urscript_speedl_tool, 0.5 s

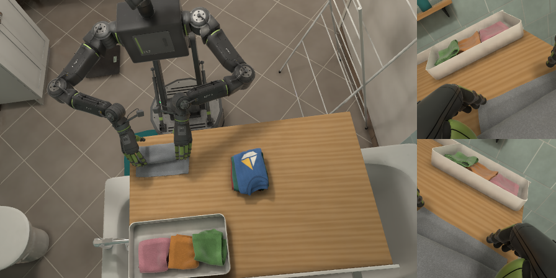R -437 1320 490, 24 97 -2, 12 -5 -99, 96, tips 15 -13 123, 21 105 124, 4 106 126, -12 107 122, -28 102 104. L -282 1318 511, -23 97 -7, -11 4 99, 96, tips 15 12 123, 21 -105 125, 4 -106 126, -12 -107 122, -27 -103 103. Base. Camera 2248, -10 92 38, 99 11 0

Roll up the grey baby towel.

speedl(in_tool([-0.002, -0.007, 0.008, -0.08, 0.00, -0.02]), a=5) # right
rq_move(0) # right
set_thumb([0.000, 0.000, 0.000]) # right
set_index([0.000, 0.000, 0.000]) # right
set_middle([0.000, 0.000, 0.000]) # right
set_ring([0.000, 0.000, 0.000]) # right
set_little([0.000, 0.000, 0.000]) # right
speedl(in_tool([-0.002, 0.007, 0.009, 0.08, 0.01, 0.02]), a=5) # left
rq_move(0) # left
set_thumb([0.000, 0.000, 0.000]) # left
set_index([0.000, 0.000, 0.000]) # left
set_middle([0.000, 0.000, 0.000]) # left
set_ring([0.000, 0.000, 0.000]) # left
set_little([0.000, 0.000, 0.000]) # left
set_base([0.000, 0.000, 0.000])
